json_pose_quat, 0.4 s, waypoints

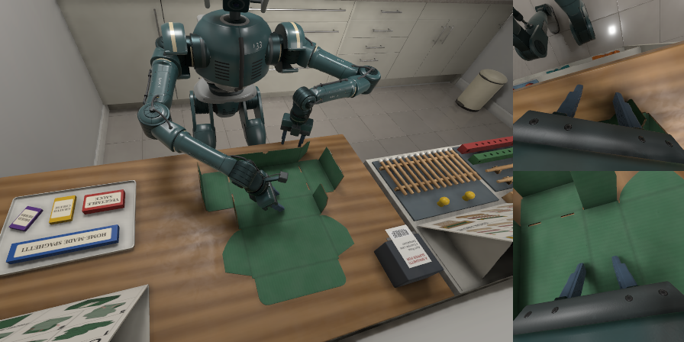R 568 37 18, 3 61 -79, 100 -4 1, 49. L 327 176 27, 0 0 -100, 49 87 0, 56. Base. Camera 957 -220 712, -59 25 -77, 27 96 10
{"right": {"position": [0.568, 0.037, 0.018], "rotation": [0.219, -0.683, -0.656, -0.235], "gripper": 0.049}, "left": {"position": [0.327, 0.176, 0.027], "rotation": [0.001, -0.252, -0.968, -0.001], "gripper": 0.056}, "base": [0.000, 0.000, 0.000]}

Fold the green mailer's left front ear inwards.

{"right": {"position": [0.563, 0.037, 0.005], "rotation": [0.215, -0.682, -0.661, -0.227], "gripper": 0.051}, "left": {"position": [0.381, 0.196, 0.028], "rotation": [-0.079, -0.273, -0.958, 0.024]}}
